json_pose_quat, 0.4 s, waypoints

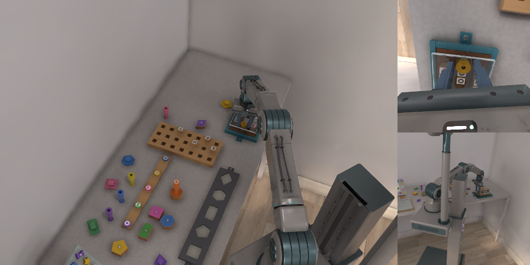R -245 -621 64, 0 1 -100, 76 -65 -1, 36. Base. Camera 612 301 1413, -37 -54 -75, -85 52 5
{"arm": {"position": [-0.245, -0.621, 0.064], "rotation": [0.003, -0.910, -0.415, 0.001], "gripper": 0.036}, "base": [0.000, 0.000, 0.000]}

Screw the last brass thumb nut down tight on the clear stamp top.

{"arm": {"position": [-0.245, -0.622, 0.065], "gripper": 0.000}}
